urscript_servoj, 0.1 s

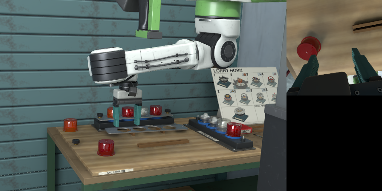R joints -102 84 99 128 -80 -87 -27, 570 193 122, 0 0 -100, 0 -100 0, 71. Torso joints 482. Base. Camera -745 737 511, 89 -41 -20, -41 -91 5
servoj([-1.7768, 1.4715, 1.7207, 2.2391, -1.4025, -1.5135, -0.4717])
rq_move(62)
set_torso([0.482])
set_base([0.000, 0.000, 0.0000])

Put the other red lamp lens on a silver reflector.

servoj([-1.8579, 1.4697, 1.7352, 2.1335, -1.3961, -1.4856, -0.2883])
set_base([0.000, 0.000, 0.0003])
